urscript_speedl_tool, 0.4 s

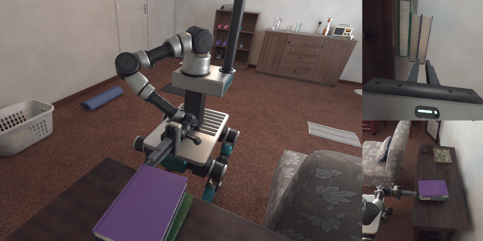R -67 481 512, -45 0 -89, 0 -100 0, 20. Camera 1267, 3 53 85, 100 -6 0

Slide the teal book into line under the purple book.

speedl(in_tool([-0.056, -0.028, 0.147, -0.01, 0.06, 0.00]), a=5)
rq_move(215)
